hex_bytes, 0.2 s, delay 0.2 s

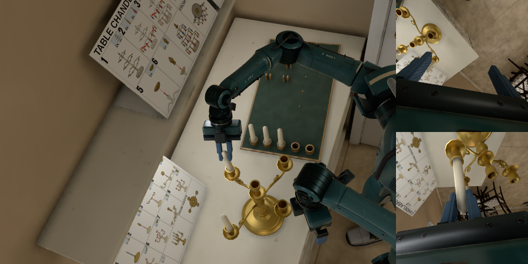R -174 1235 612, -5 87 -48, 99 0 -10, 17. L 52 1045 341, 0 100 0, 22 0 -98, 110. Base. Camera 1626, -18 85 49, 98 21 0

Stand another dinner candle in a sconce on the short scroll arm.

8157FF826800800800FF8800800800800800800000800800800
